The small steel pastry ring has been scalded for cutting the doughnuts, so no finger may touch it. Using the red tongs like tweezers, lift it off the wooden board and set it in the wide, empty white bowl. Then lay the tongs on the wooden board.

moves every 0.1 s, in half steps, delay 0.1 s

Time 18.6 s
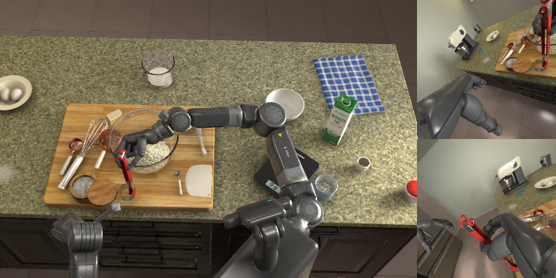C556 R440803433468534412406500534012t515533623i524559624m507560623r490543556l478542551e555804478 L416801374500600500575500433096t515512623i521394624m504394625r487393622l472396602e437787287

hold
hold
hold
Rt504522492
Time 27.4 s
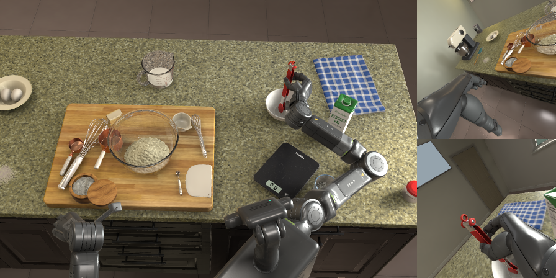C556 R580821540454533582587500549012t515533624i523559625m505560624r490543556l478542551e642836452 L417800374500600500575500433096t515512623i521394624m504394625r487393622l472396602e437787287

R500498500
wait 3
Rt501517494i499491497m500495498r500500499
Rt501514496i500493498m500497499
Rt500511497i500494498m500498499
Rt500509497i500495498
Rt500507498m500498499
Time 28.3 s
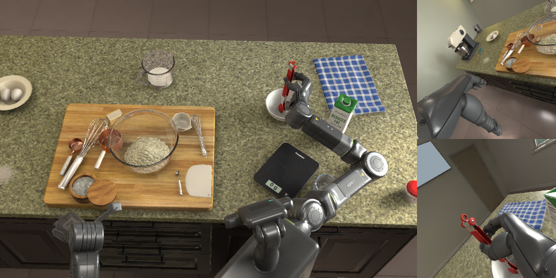C556 R581821540454533582587500549013t515533624i524560625m506561624r490543556l478542551e642836452 L417800374500600500575500433096t515512623i521394624m504394625r487393622l472396602e437787287

Rt500506498
Rm500498499
R498496499i499496499
R498488499m500498500
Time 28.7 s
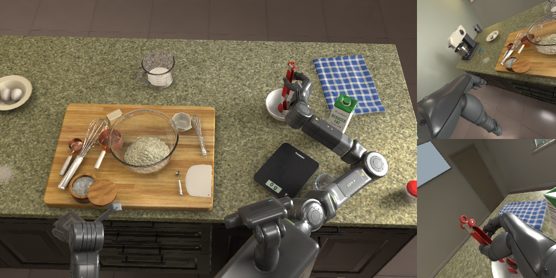C556 R581821540454533582587500549016t514530624i524560625m506562625r490543556l478542551e642836452 L417800374500600500575500433096t515512623i521394624m504394625r487393622l472396602e437787287

R498476499t501508498e491500509
R498464499
R496454498
R496442498
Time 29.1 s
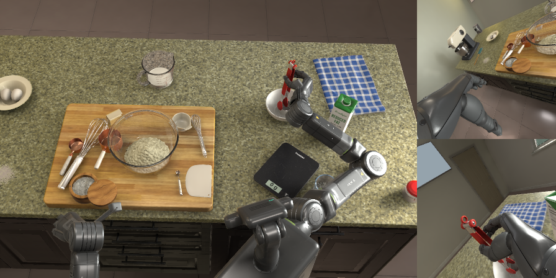C556 R581818540454533582587500549018t514529624i524561625m506563626r490543556l478542551e641836453 L417800374500600500575500433096t515512623i521394624m504394625r487393622l472396602e437787287

R496436498
R498444499t502508498m500496498
R498460499
R498478499
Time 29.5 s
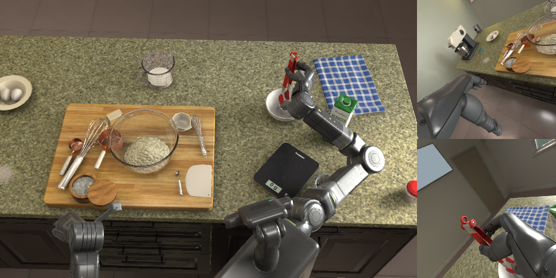C556 R580807540454533582587500549018t514529624i524561625m506563626r490543556l478542551e639832456 L417800374500600500575500433096t515512623i521394624m504394625r487393622l472396602e437787287

hold
hold
hold
R489498490500496500500
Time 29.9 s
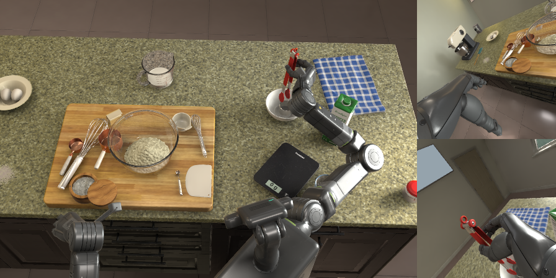C556 R580804540454533582587500549019t514528624i524561625m506563625r490543556l478542551e638831457 L417800374500600500575500433096t515512623i521394624m504394625r487393622l472396602e437787287

R474498481500490500500t502508499i499496499m500498499r500500501
R450496465501480498500
R429494453499470497500
R414494442498464499500
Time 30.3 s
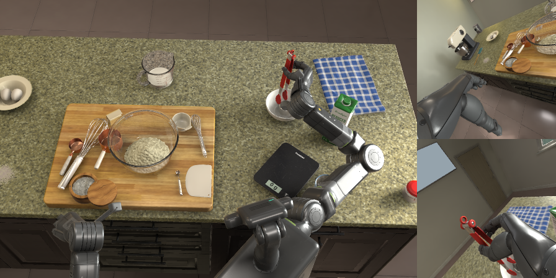C556 R576804537449533579584500554020t514528625i524562625m506564625r490543557l478542551e638831457 L417800374500600500575500433096t515512623i521394624m504394625r487393622l472396602e437787287

R408494437498460499500e492500507
R408494433500460500500
R409492431500458500500
R413496431498458499500
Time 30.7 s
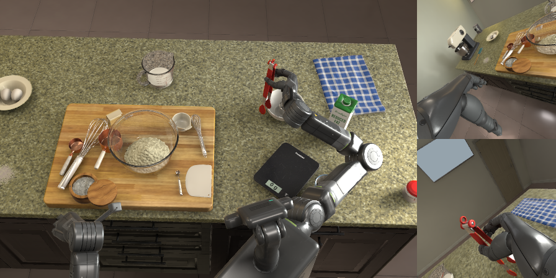C556 R558804524431534563567500574020t515528625i524562625m506564625r490543557l478542551e637831458 L417800374500600500575500433096t515512623i521394624m504394625r487393622l472396602e437787287

R417496432498458499500
R423496433500458500500
R423494433500458500500
R427494435500458500500
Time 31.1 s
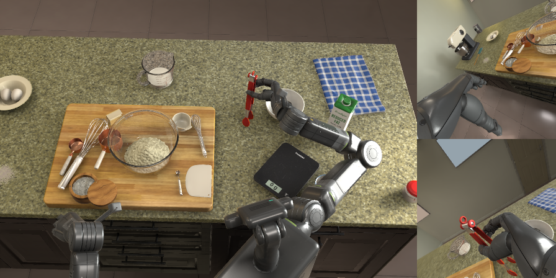C556 R541803510416535541544500590020t515528625i524562625m506564625r490543557l478542551e636828460 L417800374500600500575500433096t515512623i521394624m504394625r487393622l472396602e437787287

R429496436500458500500
R430496436500458500500
R431496439500458500500
R430496438500458500500
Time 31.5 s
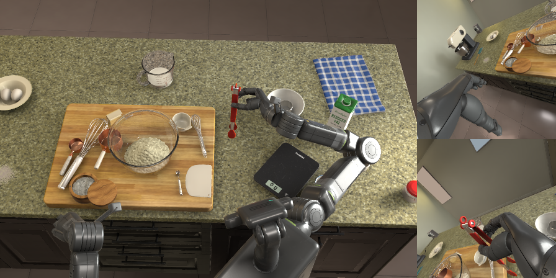C556 R526803496408535516517500599020t515528625i524562625m506564625r490543557l478542551e635825462 L417800374500600500575500433096t515512623i521394624m504394625r487393622l472396602e437787287

R431496441500458500500
R431494441500458500500
R431496441500458500500
R431496441500460500500
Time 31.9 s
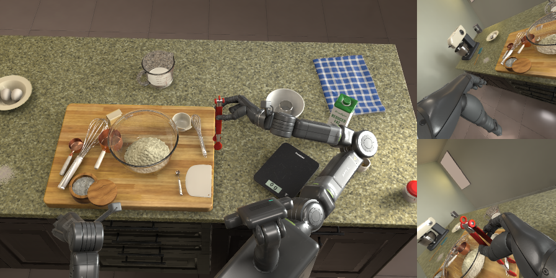C556 R512802483407535489488500599020t515528625i524562625m506564625r490543557l478542551e631820465 L417800374500600500575500433096t515512623i521394624m504394625r487393622l472396602e437787287

R431496441500460500500e464460521
R429496440500458500500e459454523
R429494440499460502500e452450522
R427496439499460502500
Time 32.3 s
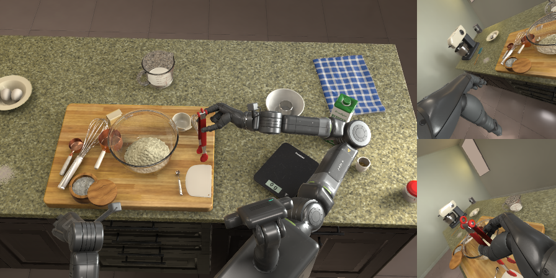C556 R498802470414535463461500592020t515528625i524562625m506564625r490543557l478542551e623812470 L417800374500600500575500433096t515512623i521394624m504394625r487393622l472396602e437786287

R426496437500458500500
R424496436500458500500
R422496435500458500500
R421496437500460500500
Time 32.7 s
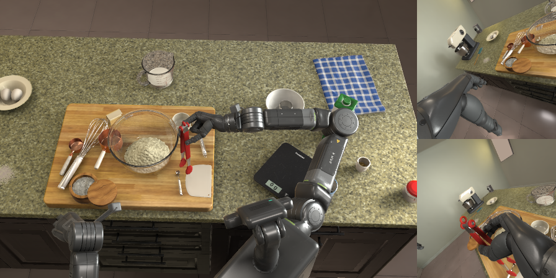C556 R484801457428535440436500577020t515528625i524562625m506564625r490543557l478542551e611803475 L417801374500600500575500433096t515512623i521394624m504394625r487393622l472396602e437787287

R421496438500460500500
R415496447500460500500
R409498459500458500500
R403500481500458500500
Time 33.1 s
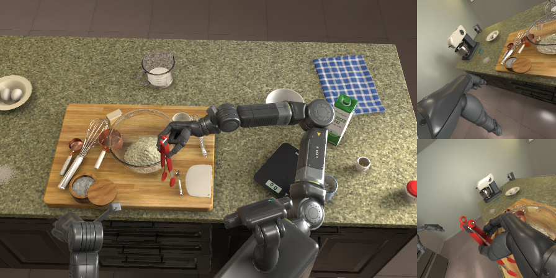C556 R469801444447535423418501557020t515528625i524562625m506564625r490543557l478542551e590801480 L416801374500600500575500433096t515512623i521394624m504394625r487393622l472396602e437787287

R400504502500460500500e360546503
R405508519500464500500e362540488
R414512528499468502500
R434520527499474502500
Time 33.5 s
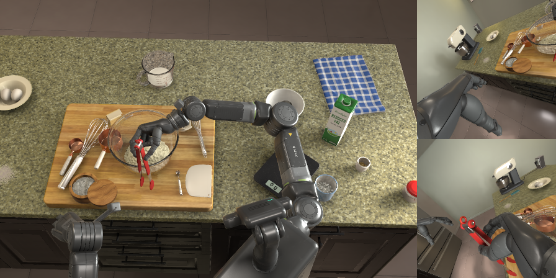C556 R450802443471535411405502532020t515528625i524562625m506564625r490543557l478542551e562809481 L416801374500600500575500433096t515512623i521394624m504394625r487393622l472396602e437787287

R458528520499484502500e424540478
R481536511500492500500
R495542506
R501544498504500500500
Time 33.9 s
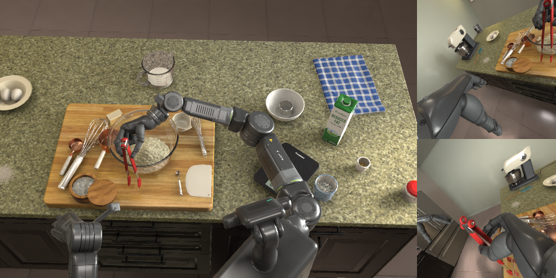C556 R440808446483535408402502518020t515528625i524562625m506564625r490543557l478542551e546816477 L416801374500600500575500433096t515512623i521394624m504394625r487393622l472396602e438787287

R501538489506498501500
R500522471516494499500
R500504453525488498500
R501494441533482500500
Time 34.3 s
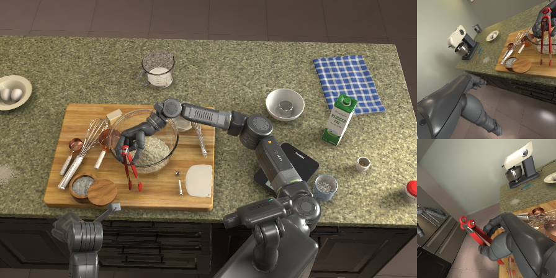C556 R439816444485539409401501516020t515528625i524562625m506564625r490543557l478542551e545820477 L416801374500600500575500433096t515512623i521394624m504394625r487393622l472396602e438787287

R502498439533478500500
R508500444531474499500e474464481
R513502449530472501500
R517506455529470505500
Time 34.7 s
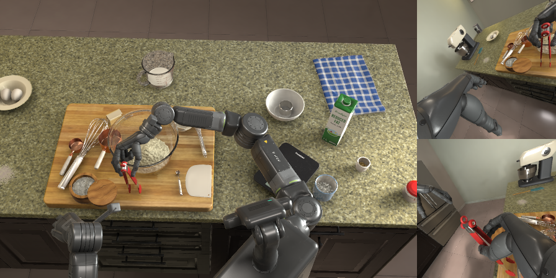C556 R440817433498558419400499502020t515528625i524562625m506564625r490543557l478542551e540813473 L416801374500600500575500433096t515512623i521394624m504394625r487393622l472396602e437787287

R522508457526470506500
R528510460524468505500
R532512464524468505500
R535514468523466507500
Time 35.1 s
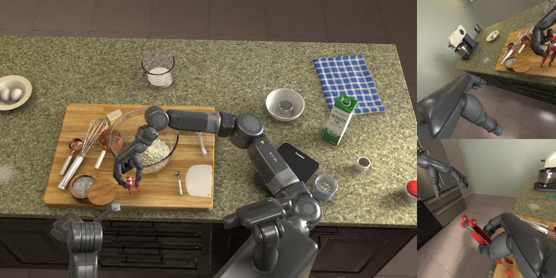C556 R444819425512572432402498481019t516528625i524562625m506564625r490543557l478542551e536809471 L416801374500600500575500433096t515512623i521394624m504394625r487393622l472396602e437787287

R539516474524466509500
R541518477522466510500e504490500
R545520479522466510500e505496503
R549518485521466512500e506498505
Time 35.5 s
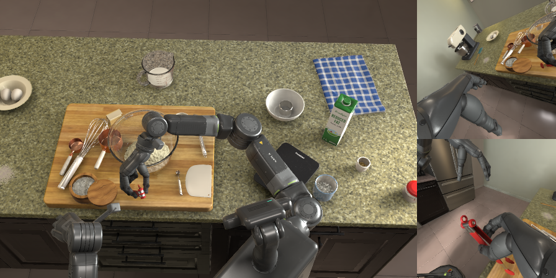C556 R451823419521583448409498458019t516529625i524562626m506564625r490543557l478542551e535808470 L416801374500600500575500433096t515512623i521394624m504394625r487393622l472396602e437787287

R549518490521466512500e510506507
R551518495518466513500e517506510
R552520498517466515500e521506512
R554524503515466516500
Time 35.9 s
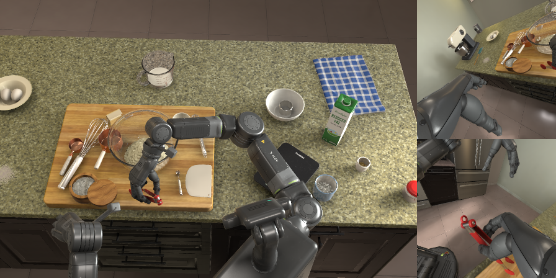C556 R460827418524591466421498438019t516528625i524562626m506564625r490543557l478542551e537809471 L416800374500600500575500433096t515512623i521394624m504394625r487393622l472396602e437787287

R551522509515466516500
R550526515515466516500
R551524519514466518500
R552528522513466519500
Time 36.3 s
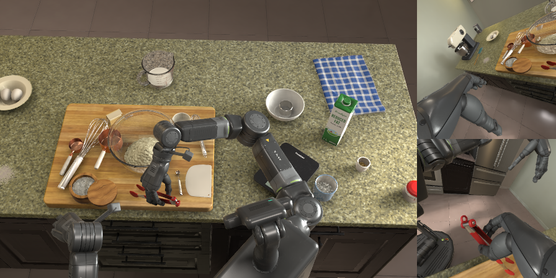C556 R470832420520596481438498421019t516528625i524562626m506564625r490543557l478542551e542811474 L416801374500600500575500433096t515512623i521394624m504394625r487393622l472396602e437786287

R550530526513466519500
R544532529510466520500
R538536531510468522500e543522518
R530542534510470525500e539526516
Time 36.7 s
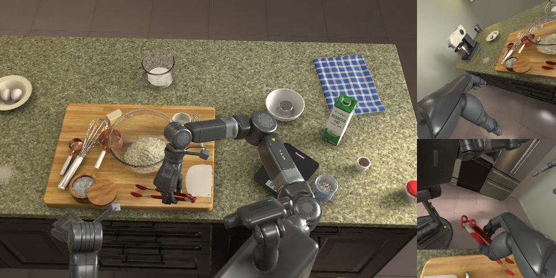C556 R479839425509599493459498409019t516528625i524562626m506564625r490543557l478542551e549816478 L416801374500600500575500433096t515512623i521394624m504394625r487393622l472396602e437786287

R518546537511472527500e538530513
R490550535511478529500
R466552530510484531500
R450550523508490530500
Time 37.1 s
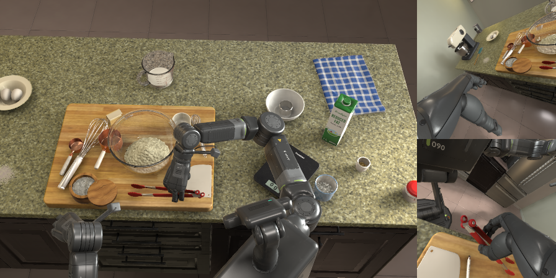C556 R481848432491600501477499403019t516528625i524562626m506564625r490543557l478542551e557822481 L416800374500600500575500433096t515512623i521394624m504394625r487393622l472396602e437786287

R444542516508494526500
R447532510505498522500
R455530507504500520500
R469526505504500520500t499508498i500496499r500499501l501500501
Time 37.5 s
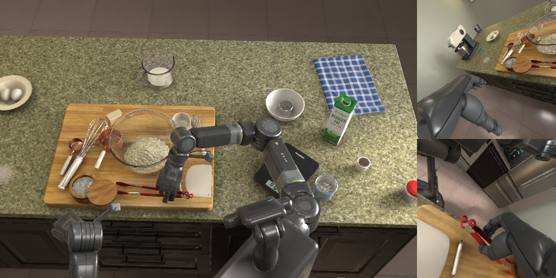C556 R469857436474596505482500402019t516528625i524562626m506564625r490543557l478542551e554829480 L416801374500600500575500433096t515512623i521394624m504394625r487393622l472396602e437787287

R485524504503500517500
R496520503504500515500e518514504
R503516499503500512500e520510505
R504508497e512504503
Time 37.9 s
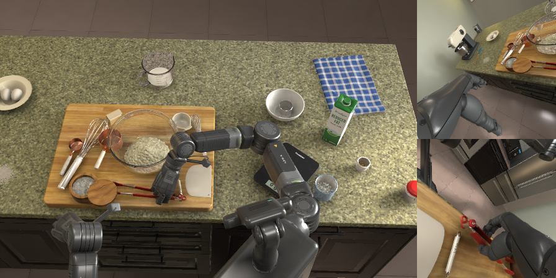C556 R464863437463593507482500402020t515528625i524562626m506564625r490542558l479542552e555833480 L416801374500600500575500433096t515512623i521394624m504394625r487393622l472396602e437787287

hold
R504500500
hold
hold
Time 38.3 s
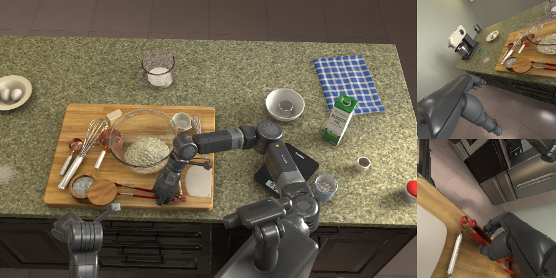C556 R464864437460591508482500402020t515528625i524562626m506564625r490542558l479542552e557833480 L416801374500600500575500433096t515512623i521394624m504394625r487393622l472396602e437787287

Rt500504499i500498499m500498499
R502500501t501500500i501500500m501500500
Rt500499500i500501500m500501500
Rt500500499i500502500m500502500
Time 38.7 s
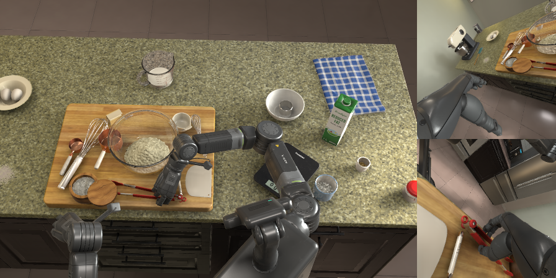C556 R464864437460591508482500402023t515526625i525563625m506564625r490542558l479542552e557833480 L416801374500600500575500433096t515512623i521394624m504394625r487393622l472396602e437787287

Rt499501499i499502500m499502500
Rt499501500i500502500m500502500
Rt499497500i500509500m500508500r500499502l500499502
Rt499495499i500513499m500512499r500499505
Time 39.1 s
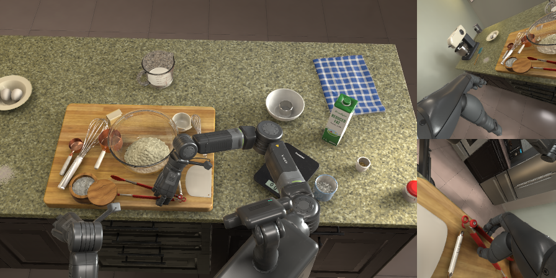C556 R464864437460591508482500402030t516522625i524565626m506568626r490542558l479542552e557833480 L416801374500600500575500433096t515512623i521394624m504394625r487393622l472396602e437787287

Ri499514499m500508499r500499504l501498503
Rt500498499i499511499m500502500r500500504l501498503
R503498499i499506500r500500502l500498503
Rt500501500i500499501r500500502l500499503
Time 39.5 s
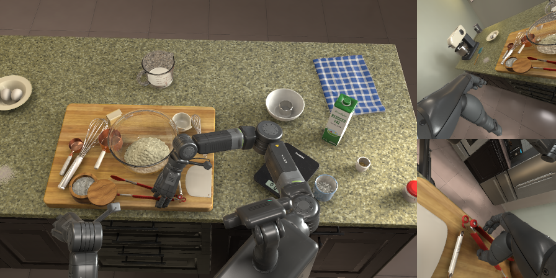C556 R464864437460591508482500402046t515517624i523579625m506577625r490541562l479539556e557834480 L416801374500600500575500433096t515512623i521394624m504394625r487393622l472396602e437787287

R503492499i501495501m500499500r500500502
R503482499
R506464496i500496500l500501501
R514444493r500499501
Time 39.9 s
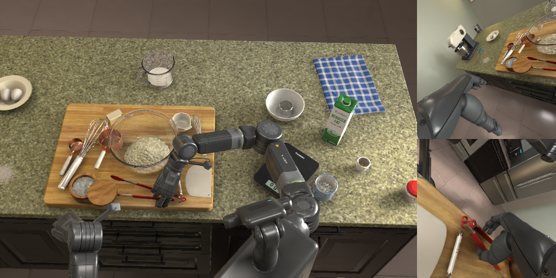C556 R464863437460591508482500402043t515518624i524577625m506576625r490541565l479538558e557833480 L416801374500600500575500433096t515512623i521394624m504394625r487393622l472396602e437787287

R524430487
R535424481
R548422472e521458508
R559422468e527456508
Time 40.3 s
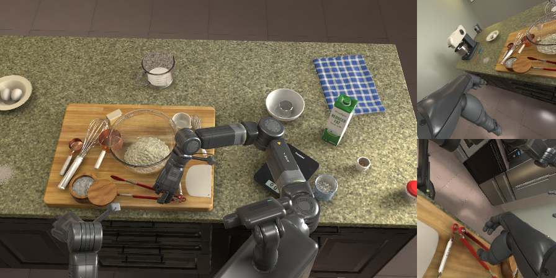C556 R468851435460591508482500402042t515518624i523575625m506575625r490540566l478539559e558828481 L416801374500600500575500433096t515512623i521394624m504394625r487393622l472396602e437787287

R563426465e530458507
R557434467
R546446473
R533464482
